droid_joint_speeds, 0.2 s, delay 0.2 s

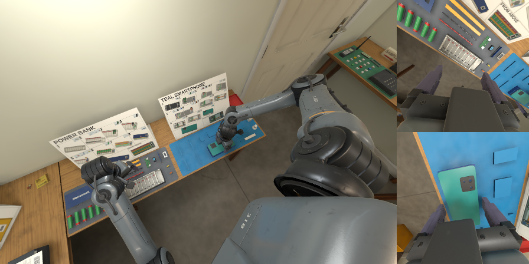R joints 18 68 -65 107 -51 -32 46, 266 -369 50, 0 0 -100, 90 -43 0, 88. L joints 17 -7 -16 94 -6 -112 23, 495 87 221, 0 0 -100, 0 -100 0, 94. Torso joints 593. Base. Head -52 66. Camera 197 -47 901, 25 -32 -91, -79 -62 0

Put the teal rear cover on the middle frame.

[0.00, 0.00, 0.00, 0.00, 0.00, 0.00, 0.00, 0.58, 0.00, 0.00, 0.00, 0.00, 0.00, 0.00, 0.00, 0.00, 0.000, 0.000, 0.000, 0.00, 0.00, 0.00]
